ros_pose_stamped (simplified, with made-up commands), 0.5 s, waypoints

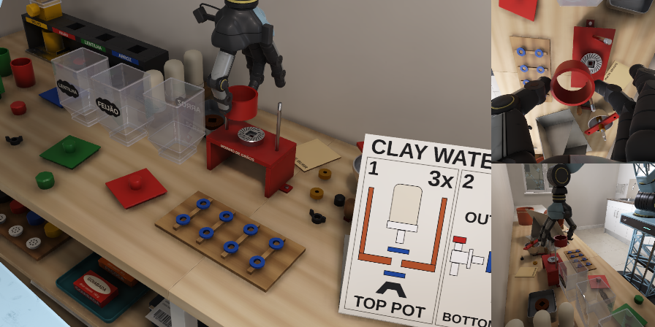R 722 131 224, 0 0 -100, 100 8 0, 64, tips 0 -46 176, 30 94 176, 0 42 178, -30 99 175. Camera 22 -457 728, 62 51 -59, 64 -76 2
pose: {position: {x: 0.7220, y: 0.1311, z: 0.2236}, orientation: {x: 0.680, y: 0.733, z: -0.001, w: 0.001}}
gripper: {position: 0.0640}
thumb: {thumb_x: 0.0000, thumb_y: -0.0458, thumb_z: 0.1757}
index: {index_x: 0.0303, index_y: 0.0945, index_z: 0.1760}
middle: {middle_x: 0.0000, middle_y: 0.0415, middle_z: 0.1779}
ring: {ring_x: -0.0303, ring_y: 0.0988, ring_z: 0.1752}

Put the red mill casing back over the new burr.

pose: {position: {x: 0.7663, y: 0.1340, z: 0.1572}, orientation: {x: 0.680, y: 0.733, z: 0.002, w: 0.004}}
gripper: {position: 0.0495}
thumb: {thumb_x: 0.0000, thumb_y: -0.0304, thumb_z: 0.1735}
index: {index_x: 0.0303, index_y: 0.0943, index_z: 0.1760}
middle: {middle_x: 0.0000, middle_y: 0.0174, middle_z: 0.1727}
ring: {ring_x: -0.0303, ring_y: 0.0987, ring_z: 0.1752}
